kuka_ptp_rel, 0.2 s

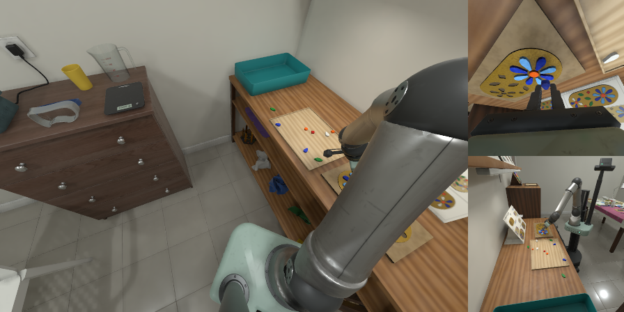R joints -6 23 -16 121 -52 37 -63, 479 -182 78, 9 -58 -81, 99 14 1, 18. Torso joints 421. Base. Camera -2 177 641, 52 21 -82, 38 -93 0

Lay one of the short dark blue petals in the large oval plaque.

PTP_REL {A1 2.51, A2 -1.95, A3 -3.15, A4 4.31, A5 -1.98, A6 -1.90, A7 1.85}
GRIP(14.2)
